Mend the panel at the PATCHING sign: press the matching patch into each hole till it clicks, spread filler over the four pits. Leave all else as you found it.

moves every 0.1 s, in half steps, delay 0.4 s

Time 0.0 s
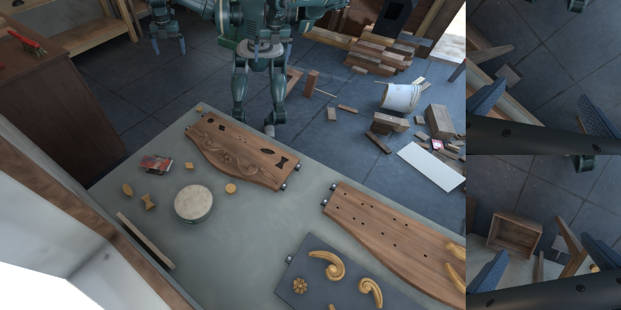C553 R428634500500600499600500497110e411591573 L537628468499600500600501496110e600586507

hold
B503500501
B509500505
B518499510
B528498515
B538498520
B546499524
B553499528
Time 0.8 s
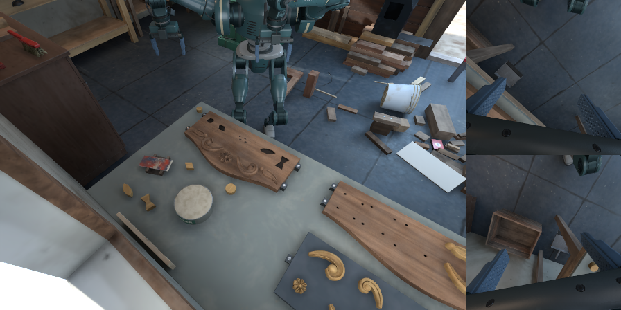C553 R429634495500600499600500498110e411591568 L538628465499600500600501498110e601585504

B559498531
B564498533
B568498536
B570499537
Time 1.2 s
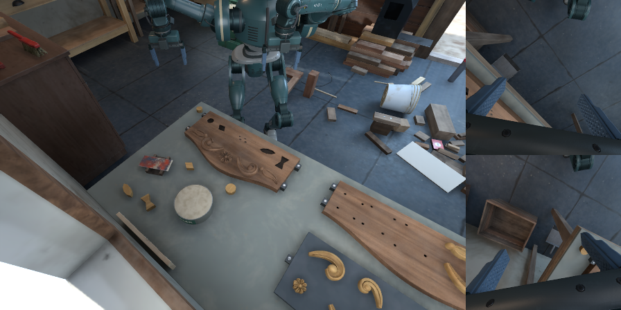C553 R435634470500600499600500505110e412591541 L546628447499600500600501504110e606585490

B572499538
B571499537
B569498537
B568498536
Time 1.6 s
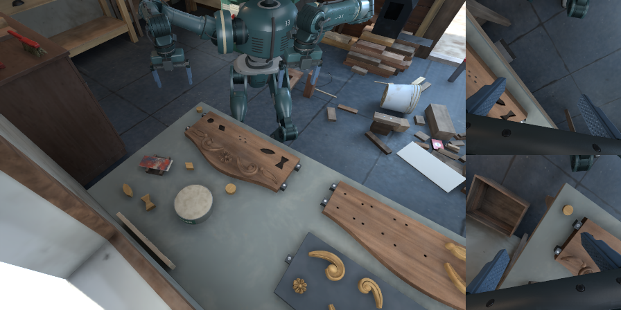C553 R448634426500600499599500516110e417591499 L561628416499600500599501516110e614586470

B563498534
B559499531
B552499528
B545499524
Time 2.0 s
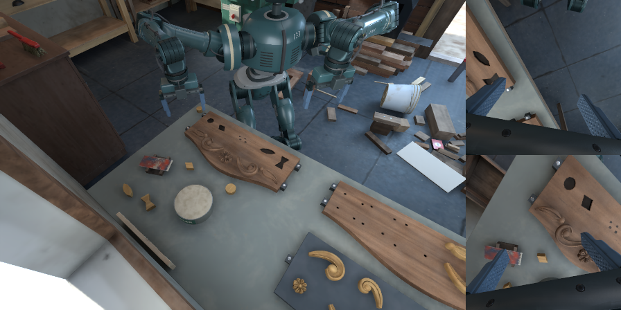C553 R463635392500600500597500526110e426591457 L576628393499600500597501525110e626586449

B537498520
B529499515
B520499510
B510500505
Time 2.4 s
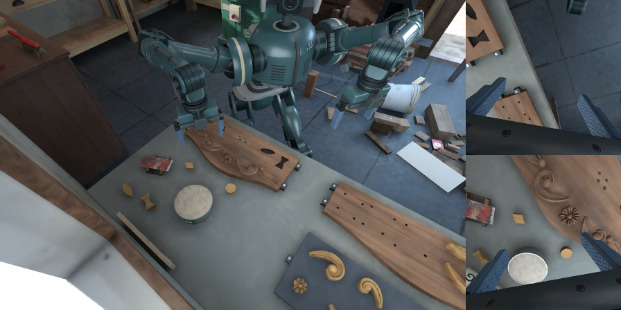C553 R480635361500600500594500534110e436591425 L593628373499600500594501534110e636586434

hold
hold
hold
hold
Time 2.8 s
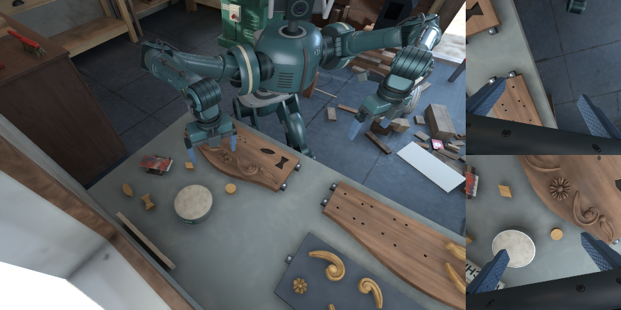C553 R486635353500600500593500537110e441591413 L598628367499600500593501537110e641586428

hold
R496502501500500500460 L504500502
R473510497500498500460 L525500510
R447518494500494500460 L548500519
R421524492500492500460e471548518 L572500527
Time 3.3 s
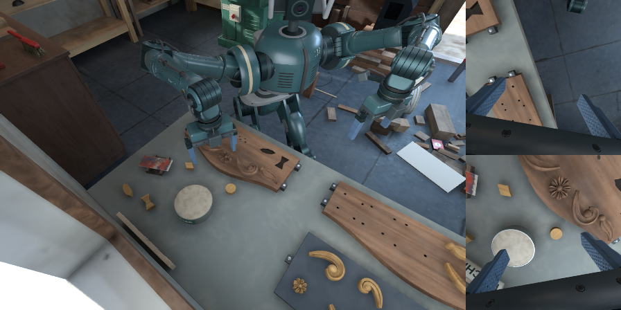C553 R485634353500600499593500537110e441591413 L598628367499600500593500537110e641586428

R407530491500492500460e474534528 L583500534
R400534492501490502467e478524530 L576500532
R397532492501490502500e481526524 L558500524
R396534491501490502500e484524522 L529500512
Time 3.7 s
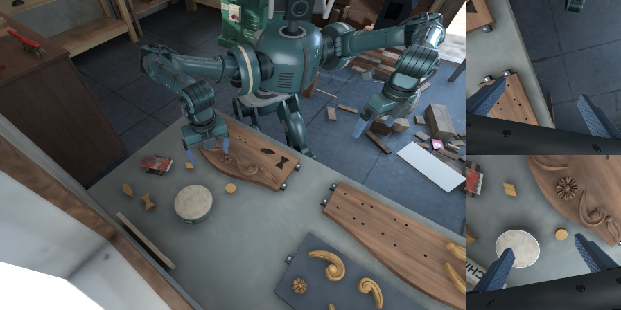C553 R475638352501600499592500540079e437598415 L607628371499600500593501536110e649586433

R396534491501490502500 L511500504
R397534492500490503500
R396534491498492501500 L500500500
R394532492498492501500
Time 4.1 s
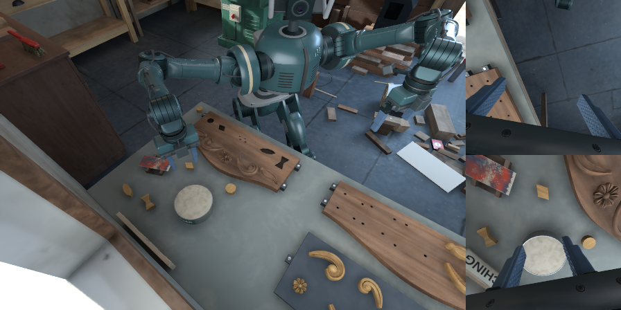C553 R457644350501600500589499545047e433604421 L619628376499600500593501537110e658587440

R397532492501490502500
R399532491501490502500
R403532490500490500500
R417528491498492501500
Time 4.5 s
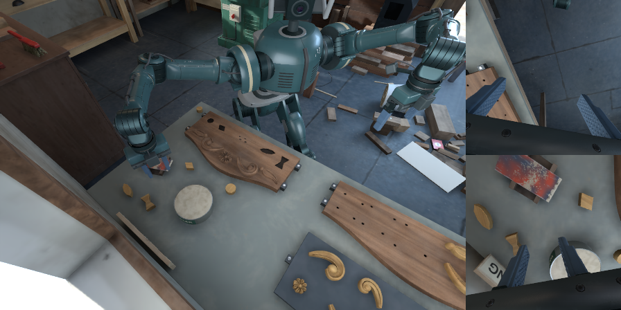C553 R432652348501600500585500552046e431606422 L620628376499600500593501537110e658587440

R439524495500494503500
R466514498
hold
hold
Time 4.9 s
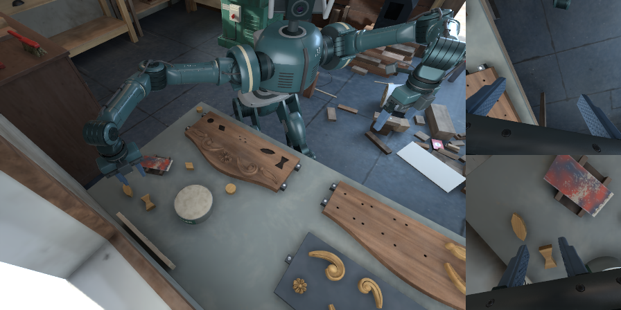C553 R414658346501600500582499558046e432613418 L620628376499600500593501537110e658587440

hold
R497508497
R496518495500498500500
R496532493
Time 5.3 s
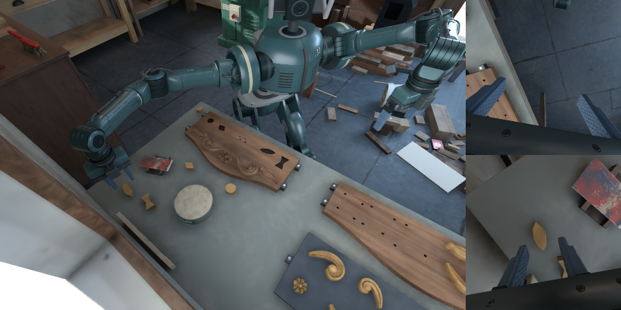C553 R408660345500600500581500559046e432615416 L620628376499600500593500537110e658587440

R495542494
R496540495
R497530497
R499524498
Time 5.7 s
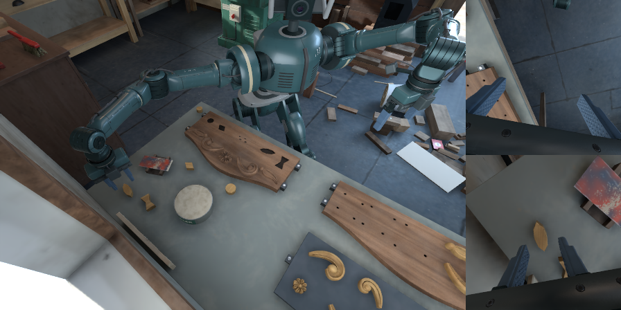C553 R408663345500600500580500560046e432617415 L620628376499600500593500537110e658587440

R500524500
R500516500
hold
hold
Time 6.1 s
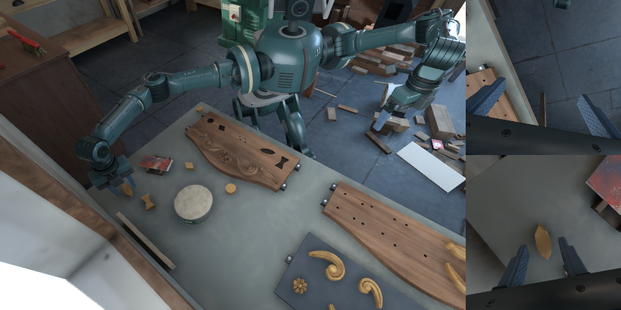C553 R407671344500600500580500560046e432619415 L620628376499600500593500537110e658587440

R500498500500498500460
R500498500500498500460
R500500500500500500460
hold
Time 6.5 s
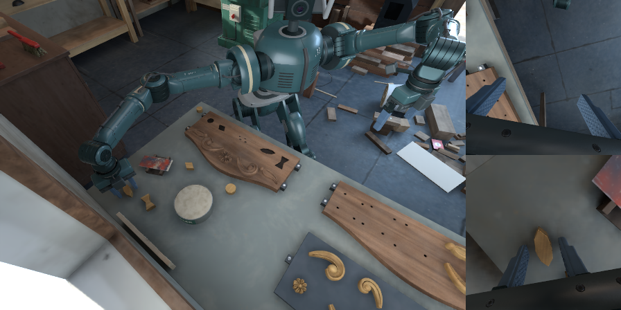C553 R407673344500600500580500560046e432618415 L620628376499600500593500537110e658587440

hold
hold
hold
hold
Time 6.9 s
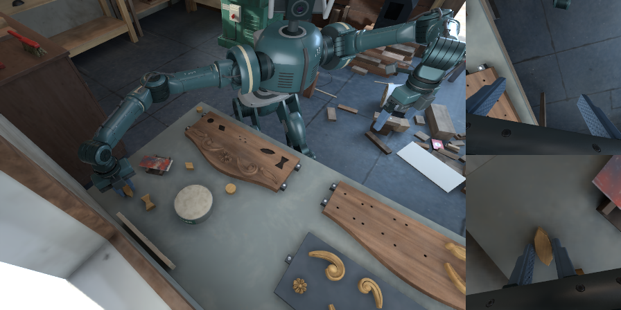C553 R407673344500600500580500560023e432618415 L620628376499600500593500537110e658587440

R503472500500498500500
R511442501500496500500
R541432507500492500500
R573446516500490500500
R595468523500490500500
R605488528499490498500
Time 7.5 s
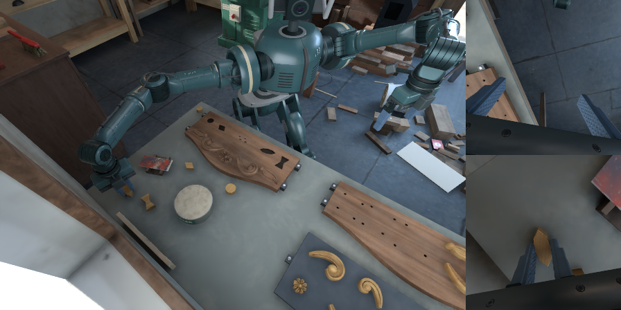C553 R408667344500600500579500561023e432618415 L620628376500600500593500537110e658587440

R610498528500488497500
R610500525502488499500e501474523
R610502525502488499500
R610502525500488497500
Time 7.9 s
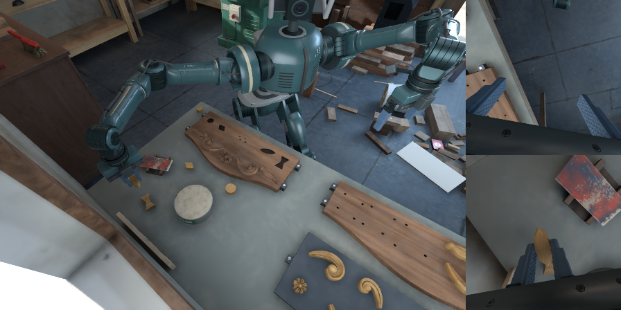C553 R423659347499600500575501566023e431606423 L620628376499600500593500537110e658587440

R610500525500488497500
R612500524502488499500
R612500524502488499500
R609502524500488497500
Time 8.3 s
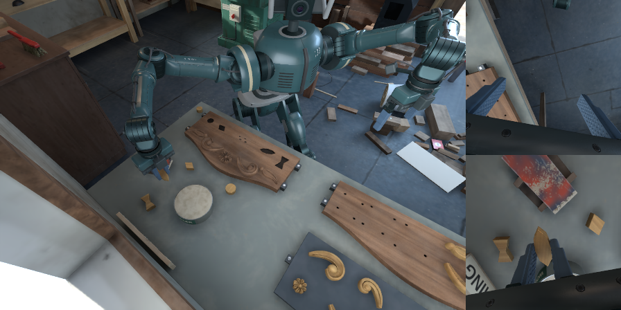C553 R446659353499600500569501573023e431602427 L620628376499600500593500537110e658587440

R599500522500490497500e504538459
R594502522502490499500e506562447
R578502519502492499500e510612435
R561502515500494500500e524648431
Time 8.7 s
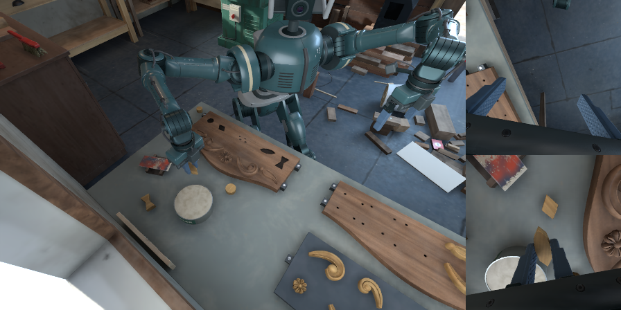C553 R469659359499600500562500578023e431606423 L620628376500600500593500537110e658587440

R549500510500494500500e535622437
R549500510e534568448
R546500510500494500500e528528462
R563500514500492500500e531512457
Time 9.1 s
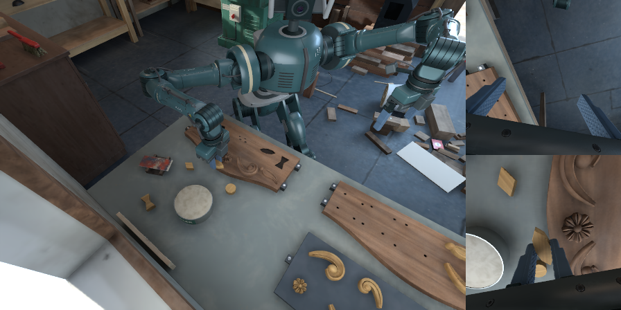C553 R488659363500600500557500582022e434627410 L620628376500600500593500537110e658587440

R588500521500490500500e546502441
R605500525500490500500e558500430
R609500524502488499500e571498427
R598502523500490497500e563494439
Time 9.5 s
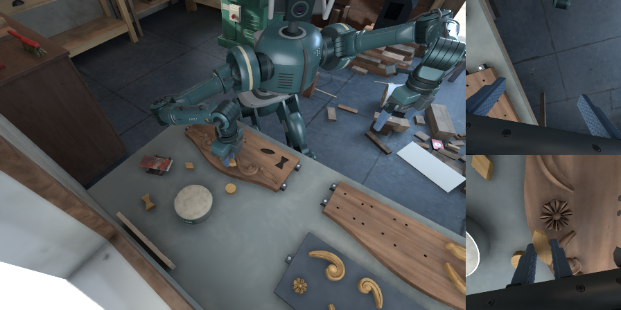C553 R497659365500600500554500584022e441637400 L620628376499600500593500537110e658587440

R578504519499492498500e551486455
R547504512e529486475
R520502504502498499500
hold
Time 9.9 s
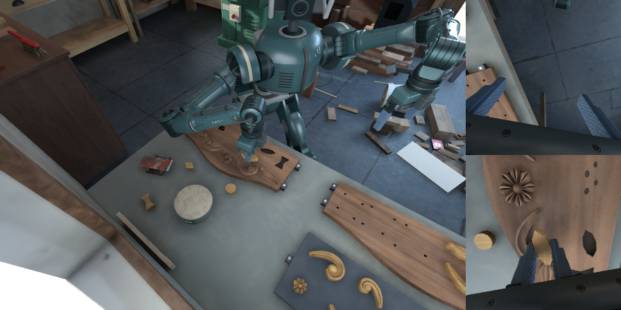C553 R521660371500600500546500589022e455637386 L620628376500600500593500537110e658587440

hold
R501502504
R510510526498502501500e499492498
R520518549498504501500e502480496
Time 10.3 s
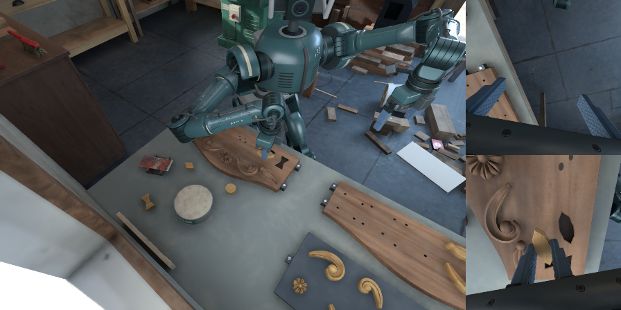C553 R527660373500600500545500590022e459635382 L620628376499600500593500537110e658587440

R520522549500506500500e500478497
R515522535e502484499
R507516517502502499500e496492501
hold
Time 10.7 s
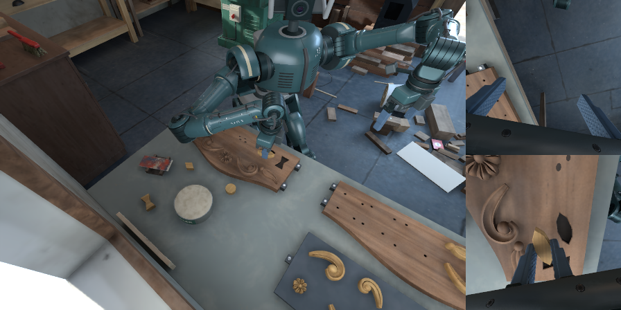C553 R529662378499600499546501589022e459633382 L620628376499600500593500537110e658587440

hold
hold
R497502500
R496506501500502500500
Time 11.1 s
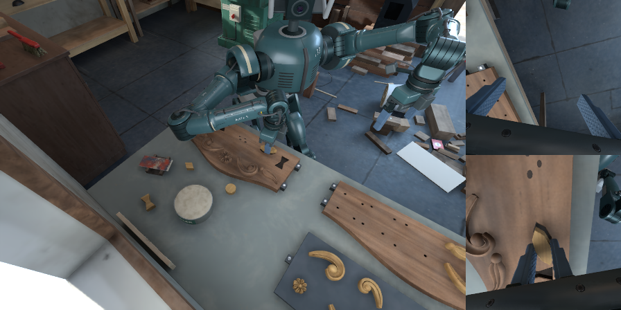C553 R531665383500600500547500588022e459631382 L620628376499600500593500537110e658587440

R497510503
R498512501
R500512500
R500512500
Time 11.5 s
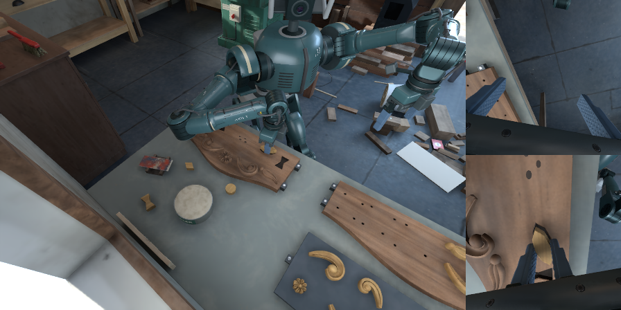C553 R530666383500600500548500588022e458631382 L620628376499600500593500537110e658587440

R502510499
hold
hold
R502502499500500500510
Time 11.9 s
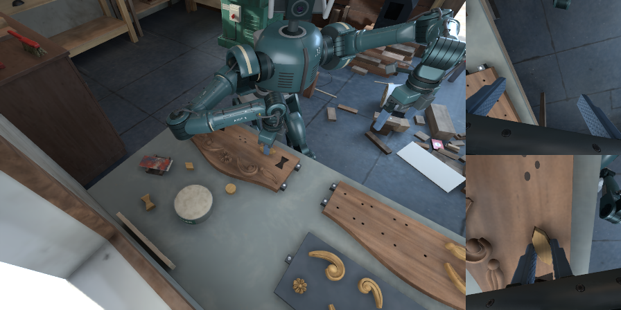C553 R530668383500600500548500588022e457632383 L620628376499600500593500537110e658587440

R502502499500500500508
hold
hold
R500494500
R500480500
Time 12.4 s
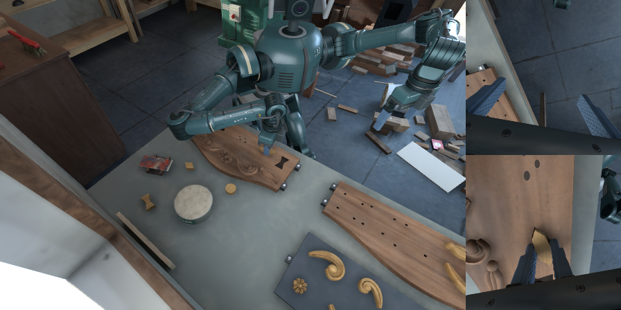C553 R531669383500600500548500588030e458632383 L620628376499600500593500537110e658587440

R500476500
hold
hold
hold
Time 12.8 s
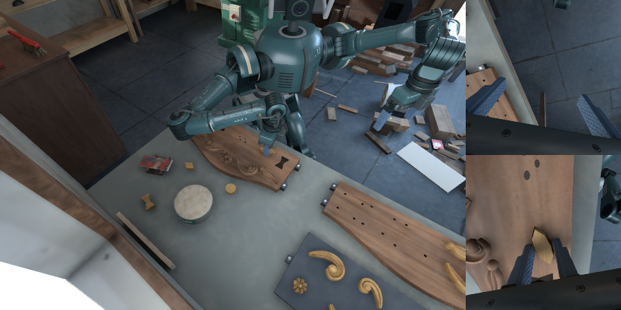C553 R530666383500600500548500588030e458631382 L620628376499600500593500537110e658587440

R500500500500500500470
R500502500
R500506500
R500510500
R500514500
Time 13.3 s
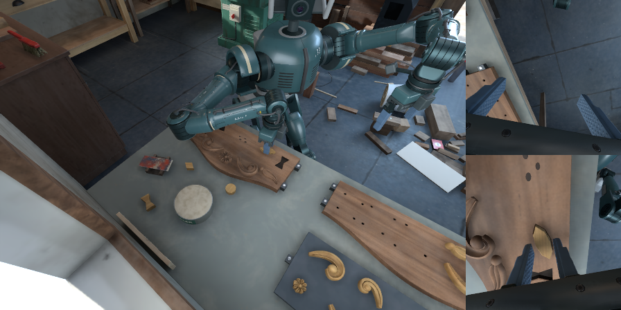C553 R530665383500600500548500588029e458631382 L620628376499600500593500537110e658587440

R500518500
R500524500
R498530501
hold
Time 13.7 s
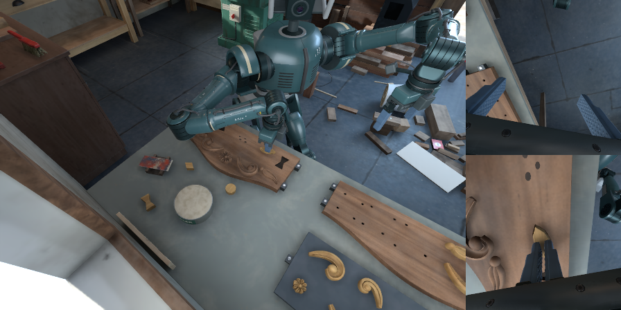C553 R531666383500600500548500588000e458631382 L620628376499600500593500537110e658587440

hold
R500518500
R500506500
R500502500
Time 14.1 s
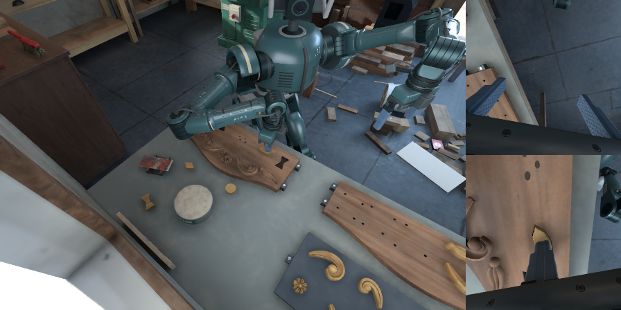C553 R531667383501600499548501588000e458631383 L620628376499600500593501537110e658587440

hold
hold
hold
R488480495500502500540
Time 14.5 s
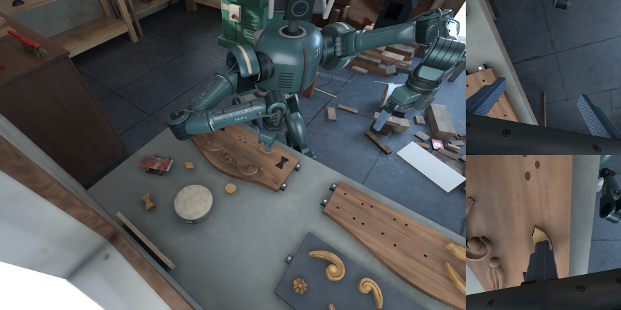C553 R531667383500600500548500588000e458632382 L620628376499600500593500537110e658587440

R472460487500506500500
R444460472500510500500
R416478459500512500500
R401490454500512500500
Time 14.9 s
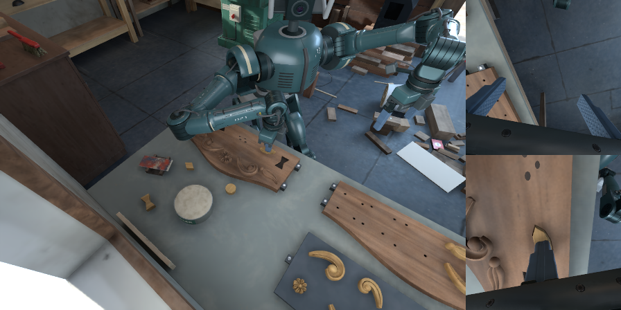C553 R530665383500600500549500587000e457631383 L620628376499600500593500537110e658587440

R400498453500512500500
R401500454500512500500
R400500453500512500500
R400500453498512501500
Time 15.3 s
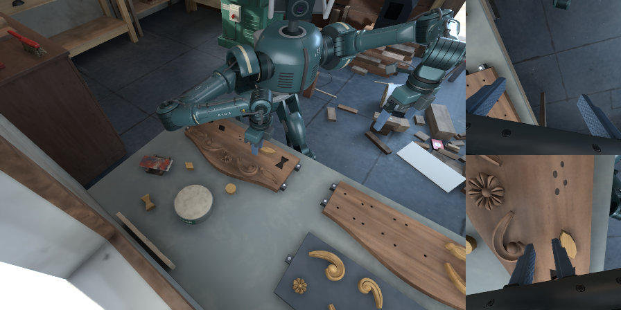C553 R511659374500600500556500583040e445628394 L620628376499600500593500537110e658587440

R400502453500512503500
R402502453501512502500
R402500453500514500500
R401500454498514501500
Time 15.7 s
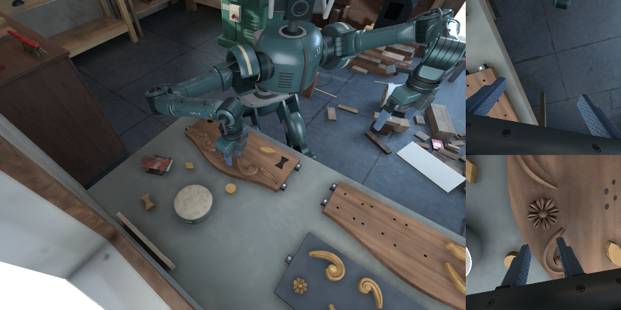C553 R493659365501600500562500578040e435625408 L620628376499600500593501537110e658587440

R401500454498512501500
R401500454498512501500
R402502453498512501500
R402502453500512500500
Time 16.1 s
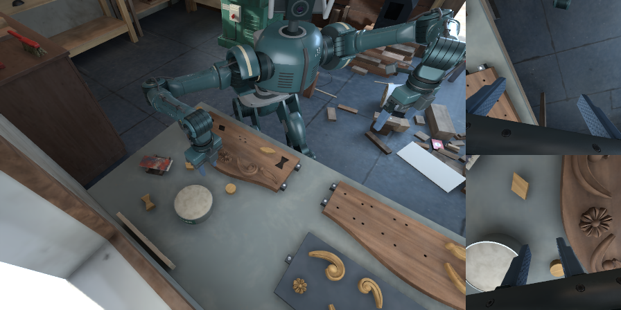C553 R472659355500600500570499572040e432623415 L620628376499600500593501537110e658587440

R401502451500512500500
R401502451500512503500
R405506453500512503500
R424514463498510501500
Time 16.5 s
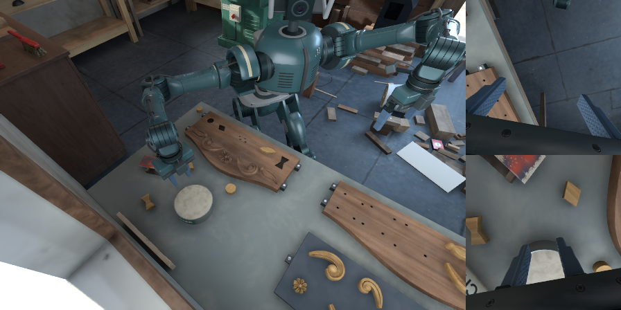C553 R451659345501600500576499566040e432623415 L620628376499600500593501537110e658587440

R446520473498508501500
R473514484
hold
hold
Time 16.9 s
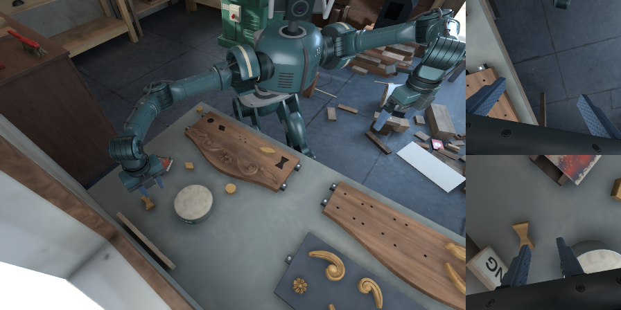C553 R432661336501600500581499559040e435625408 L620628376499600500593500537110e658587440

hold
R499512496
R496524493
R496532493
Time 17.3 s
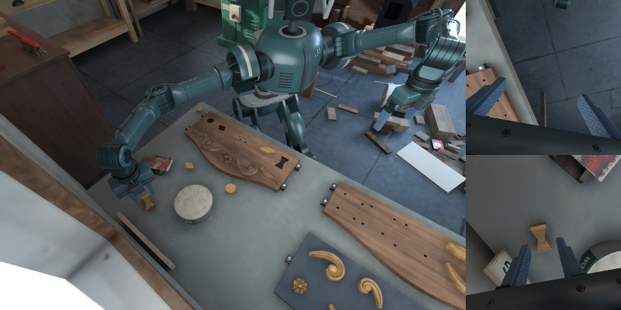C553 R428663334500600500582500558040e436626406 L620628376499600500593500537110e658587440

R497534497
R500534500
R500530500
R500518500
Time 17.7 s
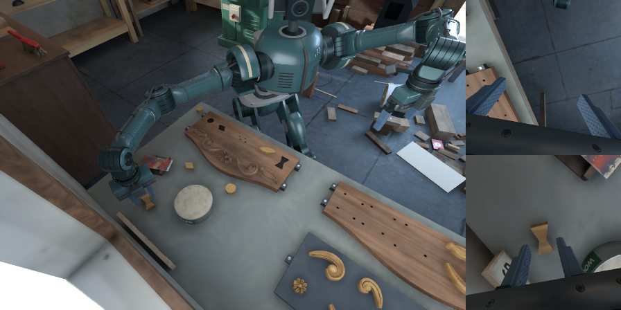C553 R427667333500600500582500557040e436626406 L620628376499600500593500537110e658587440

hold
hold
hold
R500498500500500500460
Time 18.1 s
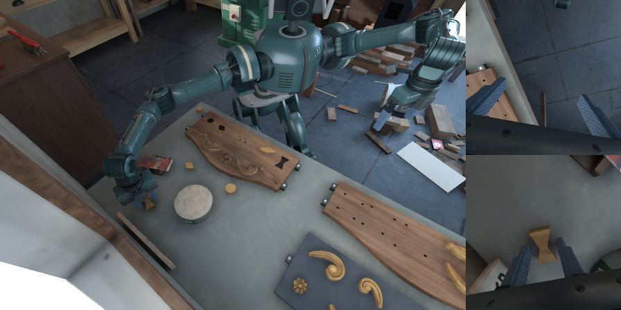C553 R428673333500600500582500558040e436627407 L620628376499600500593500537110e658587440

hold
hold
hold
hold
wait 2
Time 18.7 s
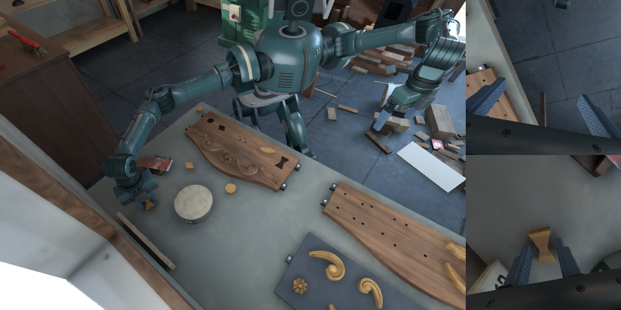C553 R427672333500600500582500558022e436627407 L620628376499600500593500537110e658587440

hold
R503472500500506500500
R510444502500514500500
R539436514500522500500
R571448526500530500500
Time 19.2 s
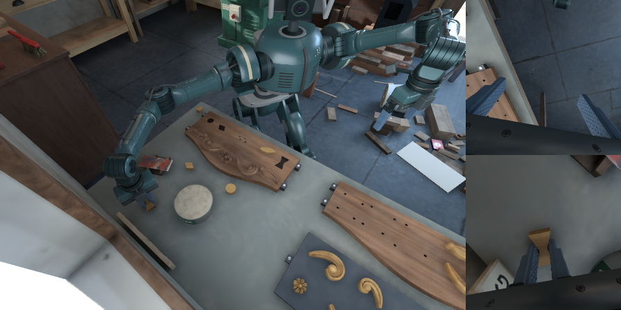C553 R427672333500600500582500558018e436627407 L620628376499600500593500537110e658587440

R590470535500534500500
R601486539502536499500
R605498541502536499500
R604500539502536499500
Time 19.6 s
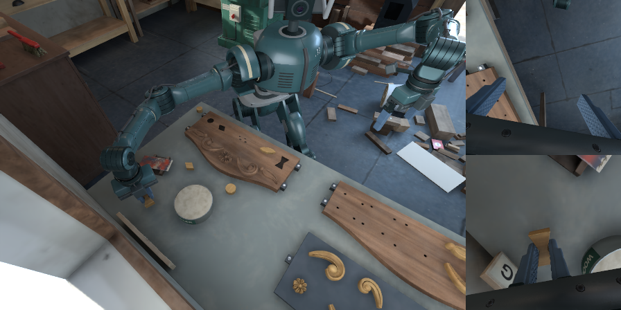C553 R435661336499600499590501545018e435625408 L620628376499600500593500537110e658587440

R607502539502536499500
R607500539502536499500
R607502539500534500500
R605502541500534500500
